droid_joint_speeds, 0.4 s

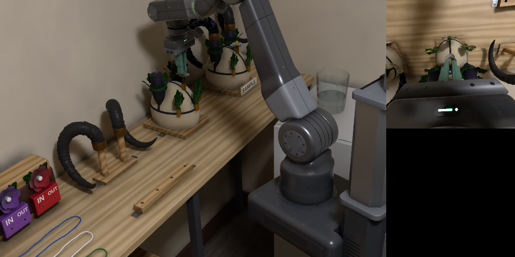R joints -4 37 66 0 76 -11, 624 -25 1089, 0 0 -100, -27 96 0, 7. Torso joints 492. Base. Camera -696 945 1796, 69 -52 -50, -64 -77 -8

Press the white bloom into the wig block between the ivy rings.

[0.00, 0.01, 0.04, 0.00, -0.05, 0.00, 0.93, 0.000, 0.000, 0.000, 0.000]
